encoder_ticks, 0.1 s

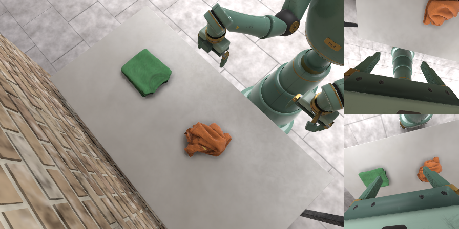R joints 34 -16 28 96 76 162 75, 447 -297 1153, 0 0 -100, 0 100 0, 110. L joints 39 18 -47 104 106 -152 119, 396 107 1151, 0 0 -100, 0 -100 0, 110. Torso joints 604. Base. Camera 864 4 1979, -16 -26 -95, -74 67 -6
2440,1864,2363,3136,2907,3896,2901,110,2489,2255,1512,3226,3257,321,3398,110,604,0,0,2048

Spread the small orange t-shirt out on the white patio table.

2441,1867,2361,3132,2911,3896,2905,110,2489,2254,1514,3222,3256,321,3394,110,604,13,0,2048
